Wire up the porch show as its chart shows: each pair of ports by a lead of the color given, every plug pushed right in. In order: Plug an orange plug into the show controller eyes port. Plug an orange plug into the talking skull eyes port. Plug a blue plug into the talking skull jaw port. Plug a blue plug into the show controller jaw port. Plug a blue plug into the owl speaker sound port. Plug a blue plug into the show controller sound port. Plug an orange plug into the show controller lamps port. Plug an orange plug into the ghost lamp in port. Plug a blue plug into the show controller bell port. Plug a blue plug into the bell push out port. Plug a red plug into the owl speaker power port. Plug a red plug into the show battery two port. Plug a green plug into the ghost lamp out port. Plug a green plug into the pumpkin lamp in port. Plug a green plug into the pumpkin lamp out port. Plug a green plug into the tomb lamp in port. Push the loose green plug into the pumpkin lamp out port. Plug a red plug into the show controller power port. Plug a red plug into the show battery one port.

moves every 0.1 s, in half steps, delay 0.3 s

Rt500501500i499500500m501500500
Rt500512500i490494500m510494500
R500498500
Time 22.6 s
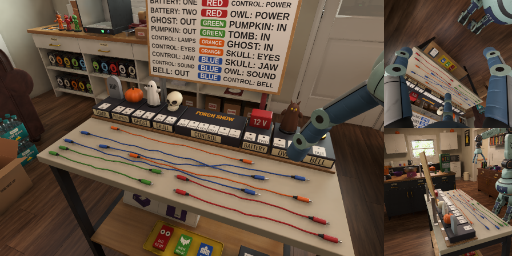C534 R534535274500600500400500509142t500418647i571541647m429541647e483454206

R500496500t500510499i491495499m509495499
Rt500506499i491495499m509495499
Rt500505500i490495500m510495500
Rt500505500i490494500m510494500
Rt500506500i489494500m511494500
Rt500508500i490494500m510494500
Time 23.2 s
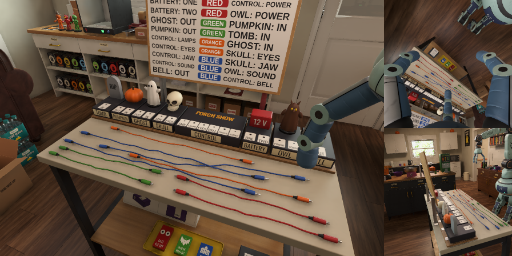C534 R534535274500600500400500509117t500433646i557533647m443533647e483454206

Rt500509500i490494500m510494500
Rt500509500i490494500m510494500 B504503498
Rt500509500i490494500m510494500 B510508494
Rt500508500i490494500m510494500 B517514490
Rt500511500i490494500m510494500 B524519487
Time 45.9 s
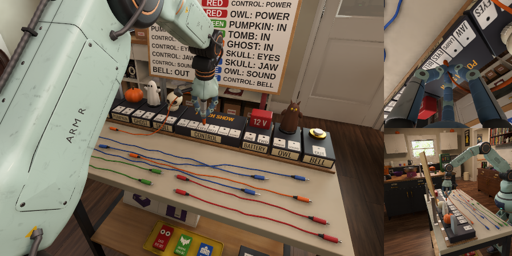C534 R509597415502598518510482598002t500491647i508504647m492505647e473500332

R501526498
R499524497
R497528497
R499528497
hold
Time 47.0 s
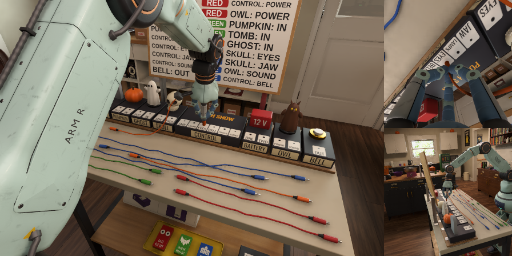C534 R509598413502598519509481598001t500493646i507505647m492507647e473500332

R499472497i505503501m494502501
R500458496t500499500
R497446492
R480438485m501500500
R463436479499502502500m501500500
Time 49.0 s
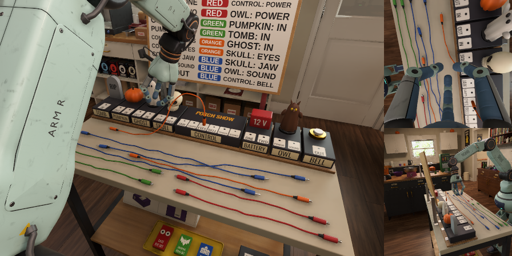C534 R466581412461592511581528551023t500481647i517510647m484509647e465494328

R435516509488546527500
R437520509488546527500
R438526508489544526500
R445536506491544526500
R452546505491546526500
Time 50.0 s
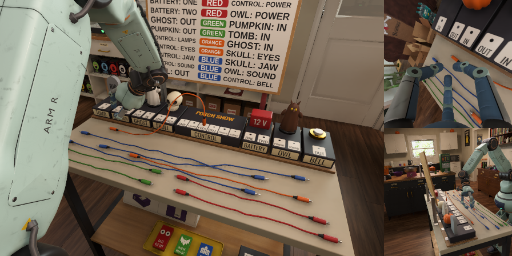C534 R433596418440570539564571470022t500481647i517510647m484509647e460494330

R491540500
R496522500
R500506500
hold
hold
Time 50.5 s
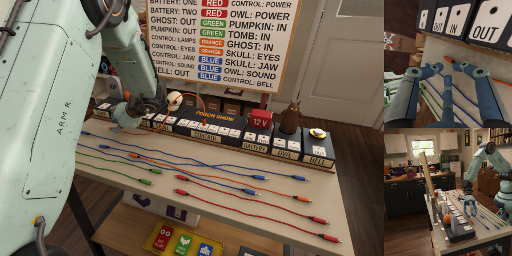C534 R430612418440567544554574460022t500481647i517510647m484509647e460502338

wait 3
R499500502500502500500
R496502505500504500500
R492502508500506500500
R492502508500508500500
R492502508500508500500
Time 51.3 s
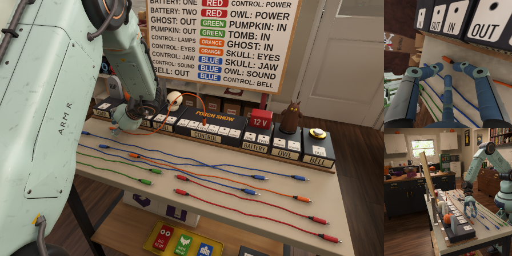C534 R430612418440567545553574460022t500481647i517510647m484509647e460502338

R492504508501506498500
R492504508500506500500
R494502508500506500500
R495502507500506500500
R492502508500508500500
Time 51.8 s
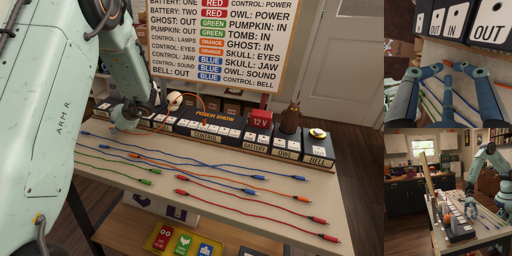C534 R428613421444567548551574456022t500481647i517510647m484509647e458502338

R492502508500508500500
R492504508500506500500
R495504507500504500500
R495506507
R495506507500502500500
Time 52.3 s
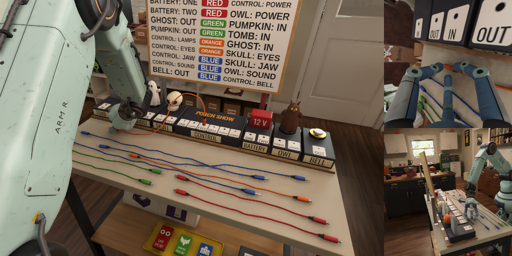C534 R426614423447567552548574453022t500481647i517510647m484509647e456502339

R496508505
R499510502
R500510500
R500510500
R500500500i500501500
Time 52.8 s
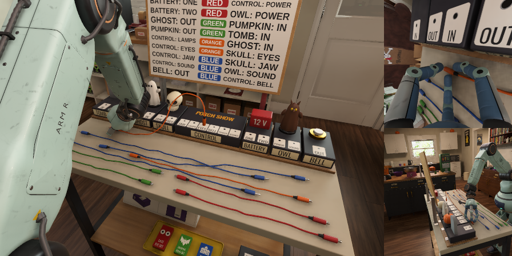C534 R425616424448567553547574452022t500481647i517510647m484509647e455504340

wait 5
Rt500501500i500501501m501499500
Rt500503499i498499499m503498498
R500502500t500507497i492496496m509495495
Rt500511495i486492493m514492493
Rt500509496i488493494m512493494
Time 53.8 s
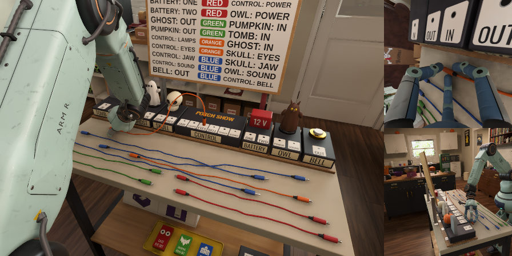C534 R425617424448567553547574452021t500481647i516509646m484509647e455504341

Rt500504498i492497496m508496496
Rt500493504i504506503m495506503
R500502500t500493504i501504502m499504502
R498504499t500500501i495499498m506499498
R500506500t500504498i493497497
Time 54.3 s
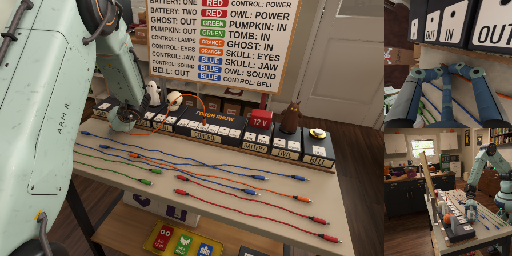C534 R425617424448567553547574452004t500492642i511503643m490503643e455504341

R500508500t500506497i492496496m508496496
Rt500504498i491497496m509496496
R499504502t500504499i491497496m510497496
R499504502t500504498i490498495m511497495
Rt500504498i489498495
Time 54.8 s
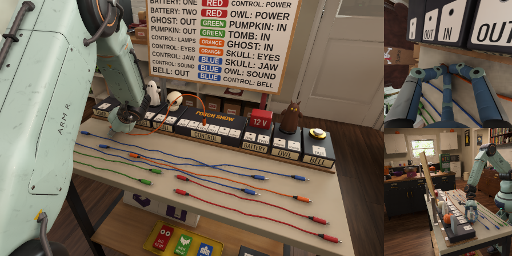C534 R425618424448567553547574452005t500490643i511503644m490503644e455505342

Rm511498494
hold
hold
R500496500t500503499i492499497m508499497
R500492500503500499500t500494504i502505503m497506503
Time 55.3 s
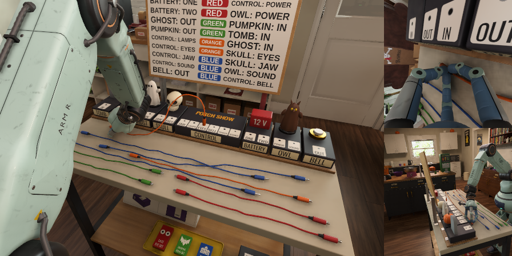C534 R425618424448567553547574452003t500492643i510502644m491502644e455505342

Rt500492504i502506503m496507503
R498500499500500500500t500498503i503505502m497505502
R499504502t500505498i494498497m507497497
R499506502t500507497i492496496m509495496
R500506500t500506497i491495496m510495496
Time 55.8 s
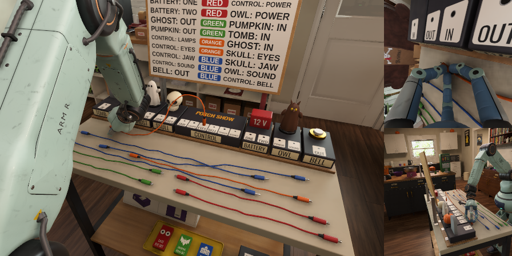C534 R425617424448567553547575453009t500487646i511505646m489506646e455504341

Rt500502499i495498498m505498498
Ri495500498
hold
hold
hold
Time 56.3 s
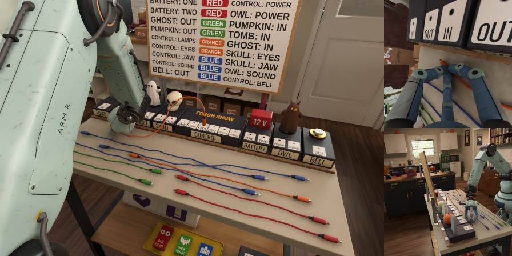C534 R425618424448567553547574453003t500491645i510503645m491503645e455505341

hold
R503484499502496496500
R508466497505490489500
R511456496510482478500
R509456495515474467500i495499498m506499497
R508456497519468462500
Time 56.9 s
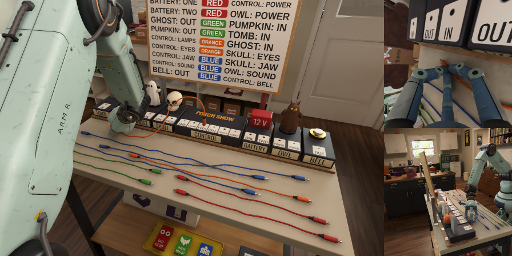C534 R425617424448567553548574453003t500492645i510504645m491503645e455504341

R509458495519468462500
R511458494517470462500
R511458494518470460500t500501500
R515460491518470460500m505499498
R520464489518470460500
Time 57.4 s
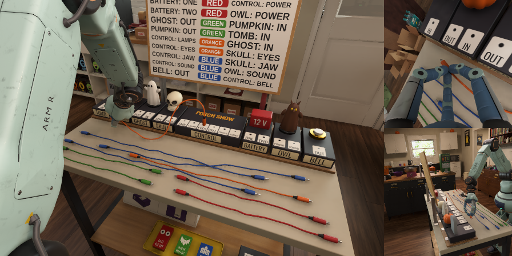C534 R428605423456574551577560478003t500492645i510504645m491504645e454495332

R528470486516472459500
R533474484516472459500
R534480482514472458500m506500497
R537486481512472457500
R539492480512472457500
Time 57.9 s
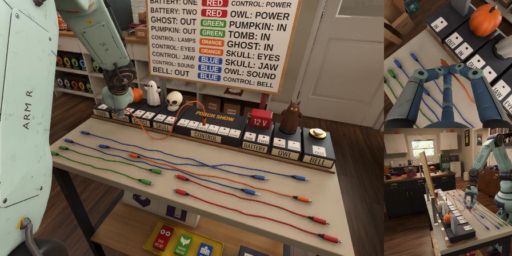C534 R434595420472580553596527511003t500492645i510504645m491504645e452487322

R544494480512472457500t500501499m505498498
R545496478512470457500
R545498478510470458500
R545498476510470458500
R548496475510470458500
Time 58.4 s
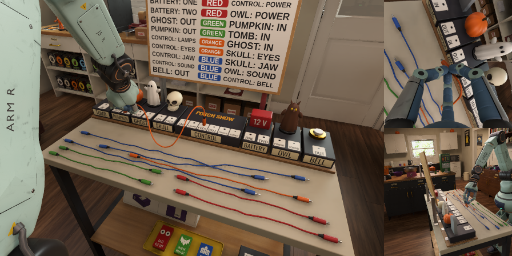C534 R445591415489581558591485538002t500492645i510504645m492504645e452483314

R550498476510470458500
R541498481507476468500
R524500491503488484500
hold
R503502499500500500500
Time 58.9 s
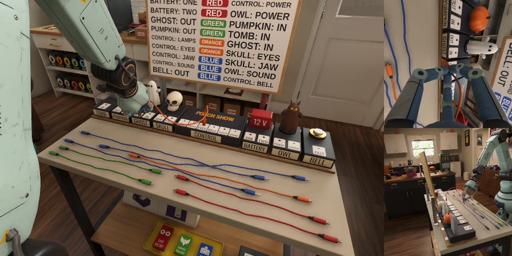C534 R457589409502577564563449558002t500492645i509504645m492503645e453480308

hold
hold
R500500500
hold
hold
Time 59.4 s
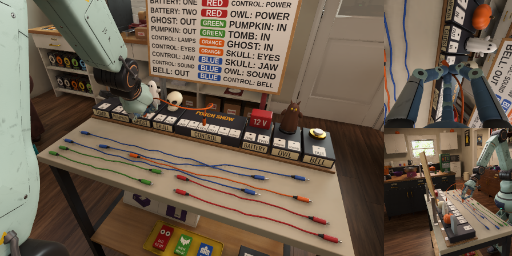C534 R460589408504575565556444561002t500492645i509504645m492503645e454479307

hold
R505498498502496496500
R513496495501492492500
R529496489504482480500
R546496485506472466500
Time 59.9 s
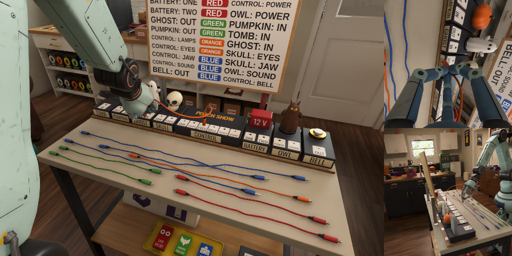C534 R460589408504575565556444561002t500492645i509504645m492503645e454479307

R553502488508466462500
R555510500507466464500
R544520524504472471500
R533526543503480479500
R522530549502490490500
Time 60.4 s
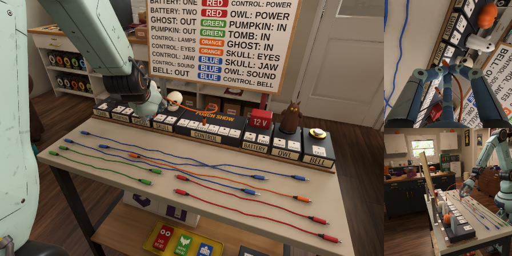C534 R469588405507571570529431567002t500492645i509504645m492503645e455479305

R514528548
R511524540
R507518529500500500500
R504508517
Ri495498498
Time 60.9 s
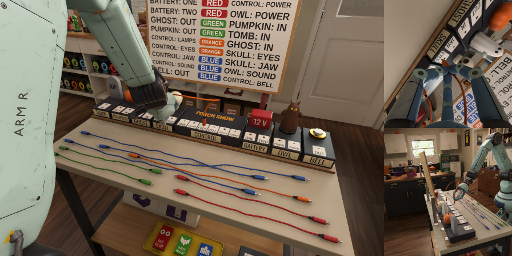C534 R477595415507568573507427568002t500492645i509504645m492503645e460485317

hold
hold
Rt500499500i498500499m502500499
Rt500502500i495499498m505498498
Rt500502499
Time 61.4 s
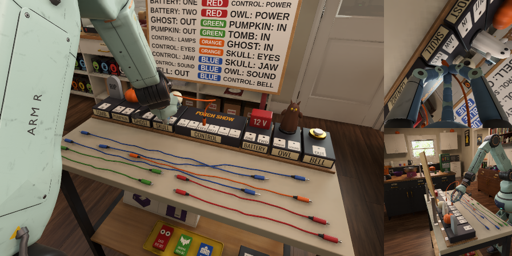C534 R478598420507568573507427568002t500492645i509504645m492503645e461488321

hold
Rm505498497
Rt500499500i498500499m503500498
Rm503500499
hold
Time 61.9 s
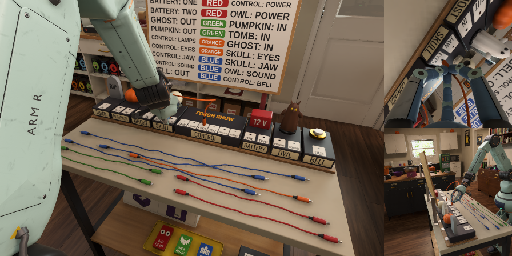C534 R478598420507568573507427568002t500492645i509504645m492503646e461488321

Rt500503499i495498497m505498497
Ri495498498m505498497
Rt500504498i494497497m506497496
Rt500501502i499500502m501500502
hold
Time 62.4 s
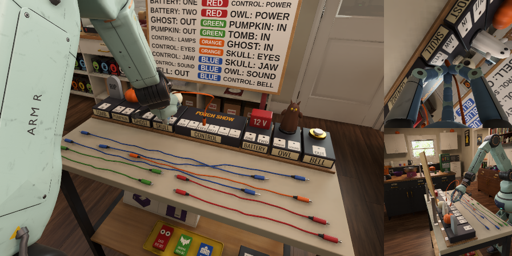C534 R478598420507568573507427568001t500491645i508504645m493503645e461488321

Rt500502501i498499501m502499501
Rt500505500i496498500m505497500
Rt500506500i495497500
Rt500507499i494497499m507496499
Rt500507498i493496498
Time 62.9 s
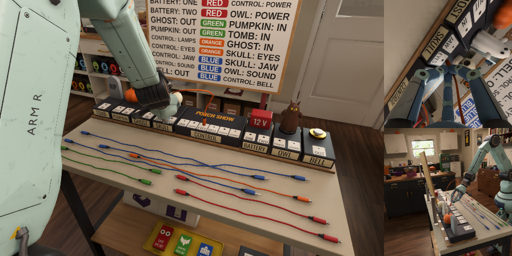C534 R478598420507568573507427568001t500492647i508504647m493504647e461488321

Rt500511494i487493492m514492492
Rt500519489i478487484m523486483
Rt500525485i472483477m529482476
Rt500524485
hold
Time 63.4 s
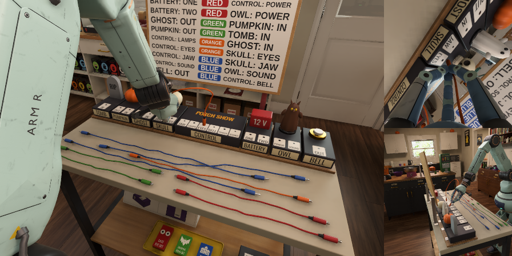C534 R478598420507568573507427568000t500494649i506504649m494504650e461488321

hold
hold
R499498497
R500490491t500520487i476486481m525484480
R498480479t500511493i486491490m514490489
R497464462t500488499i506503497m494502496
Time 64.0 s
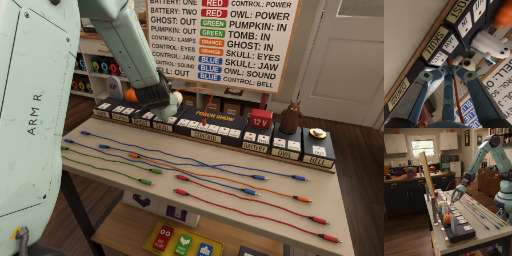C534 R478598419507568573507427568000t500495648i506504648m495504649e461488321

R497452453t500486500i511506499m489505498
R498458464498502499500t500488499i512507499m487507498
R501474483495502498500i508505501m492505501
R502482490492502499500i503501500
R504480491492504499500m500500501
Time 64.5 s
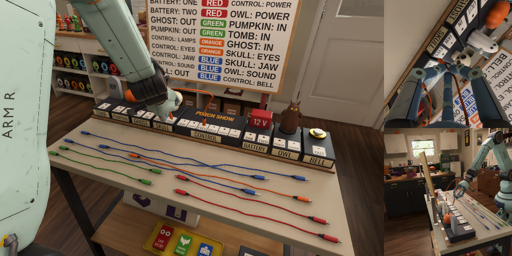C534 R477589411507568573507427568013t500484647i512507646m489506646e459482311

R500482489492504499500
R500482489492504499500
R505484493495504498500
R503490497
hold
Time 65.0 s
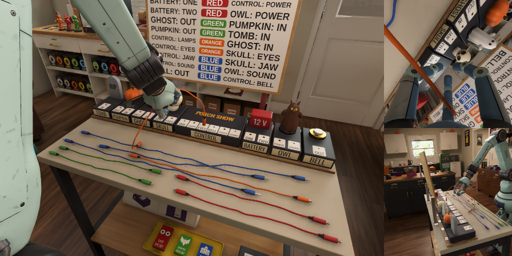C534 R478584408510573568508431572023t500481646i517509646m483510647e457479304

hold
hold
hold
R501498498500500500500
R500494496499502497500
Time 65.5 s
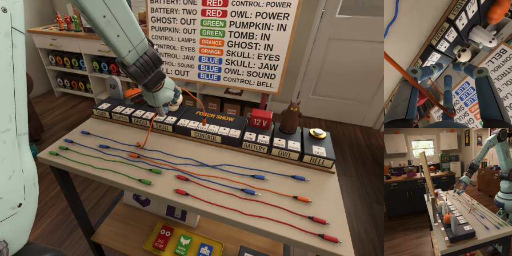C534 R479582407512573567508432573023t500481646i517509646m484509647e456478302

hold
R500498500500500500500
hold
hold
hold
hold
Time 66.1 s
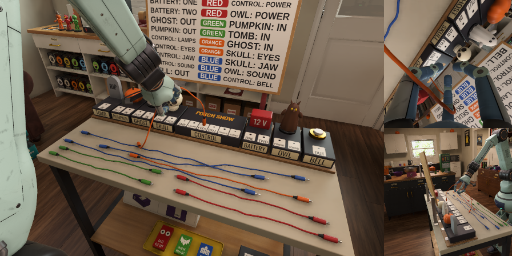C534 R479581406513574566508432573023t500481646i517509646m484509647e456477302

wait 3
R500498500497506501500t500495500i504503500m496503499
R495500496492510503500m496503499
R488504493489510506500m496502500
R485502494488510508500t500499500
R485502494484514511500
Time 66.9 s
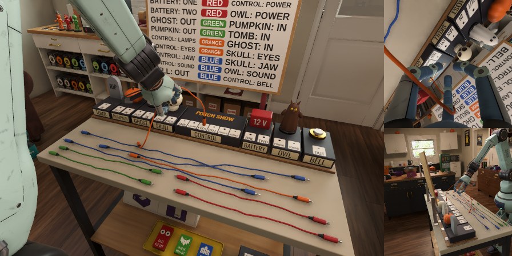C534 R479581406515574565511433574027t500478646i519511646m482511646e456477302

R483504490482520512500
R479504488480524511500
R479504488480524511500
R481504489480524511500
R481502489477524512500
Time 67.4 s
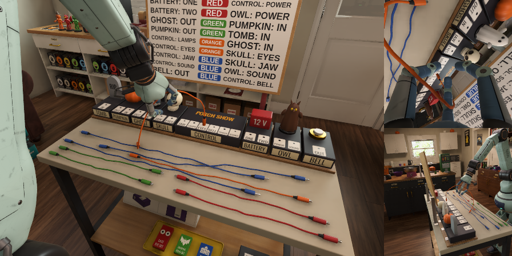C534 R474582403517584552527446579032t500476646i521512646m479512646e455477302

R481502489477524512500
R481504489480524511500t500503500i498498500m503499500
R481504489480524511500t500505498i494496497m507496497
R481504489480524511500t500512495i484491492m516491492
R488504493485516509500t500516492i479488488m521488488
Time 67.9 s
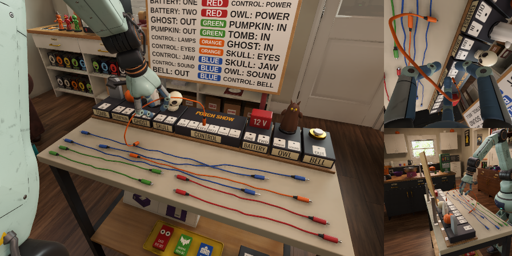C534 R469583400517594530551466579032t500476646i521512646m479512646e454479306

R495502498t500497502i504503503m495503503
Rt500491505
hold
hold
R500500500i502501501
